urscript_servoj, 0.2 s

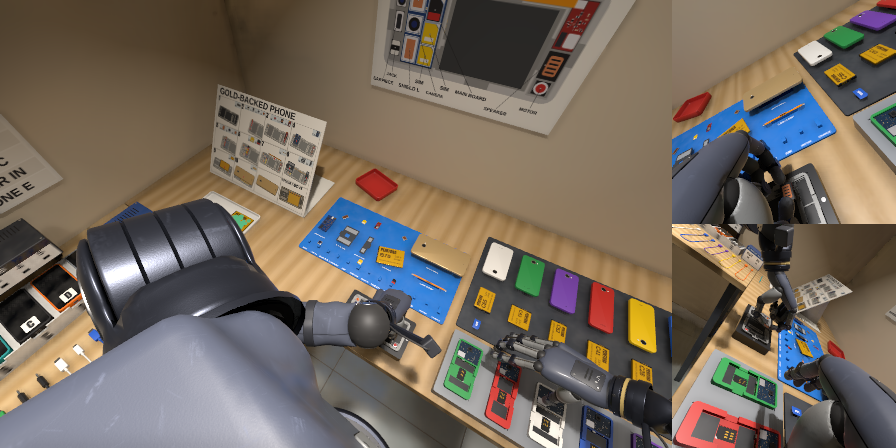R joints 26 25 -35 85 84 -76 -73, 460 -65 89, -4 26 -97, -13 96 26, 96, tips 15 -12 123, 21 106 124, 4 106 125, -13 107 122, -28 104 102. L joints -14 28 -34 125 -17 -74 72, 363 162 47, 7 -15 -99, -92 -39 0, 6, tips 17 -31 107, 18 -61 108, 7 -43 69, -10 -41 62, -21 -39 56. Torso joints 815. Base. Head 51 51. Camera 97 59 717, 39 49 -78, 78 -62 0
servoj([0.4554, 0.4361, -0.6145, 1.4848, 1.4581, -1.3257, -1.2768]) # right
rq_move(0) # right
set_thumb([0.015, -0.012, 0.123]) # right
set_index([0.021, 0.106, 0.124]) # right
set_middle([0.004, 0.106, 0.125]) # right
set_ring([-0.013, 0.107, 0.122]) # right
set_little([-0.028, 0.104, 0.102]) # right
servoj([-0.2404, 0.4902, -0.5898, 2.1771, -0.2890, -1.2892, 1.2496]) # left
rq_move(239) # left
set_thumb([0.017, -0.031, 0.107]) # left
set_index([0.018, -0.061, 0.108]) # left
set_middle([0.007, -0.043, 0.069]) # left
set_ring([-0.010, -0.041, 0.062]) # left
set_little([-0.021, -0.039, 0.056]) # left
set_torso([0.815])
set_base([0.000, 0.000, 0.0000])
set_head([0.8980, 0.8907])

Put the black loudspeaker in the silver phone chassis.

servoj([0.4564, 0.4349, -0.6150, 1.4835, 1.4574, -1.3256, -1.2765]) # right
servoj([-0.2621, 0.4616, -0.6294, 2.1424, -0.3508, -1.2691, 1.2908]) # left
rq_move(247) # left
set_thumb([0.017, -0.033, 0.106]) # left
set_index([0.018, -0.059, 0.107]) # left
set_middle([0.007, -0.043, 0.070]) # left
set_base([0.000, 0.000, 0.0004])
set_head([0.8956, 0.8905])
